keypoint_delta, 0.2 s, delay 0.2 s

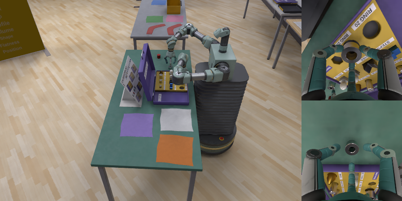R 159 1291 2057, 0 100 0, 83 0 -56, 66, tips 0 -41 146, 36 20 146, -35 20 147. L 246 1288 1759, 0 100 0, -33 0 -94, 46, tips 0 30 147, 27 -15 146, -27 -15 146. Base. Camera 1354, -2 66 75, 100 4 0

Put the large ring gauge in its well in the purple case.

R500500500496500502504500497t500499500i500500500m500500500 L501507499504500514495500486t500482494i478513489m522513490 B500500500
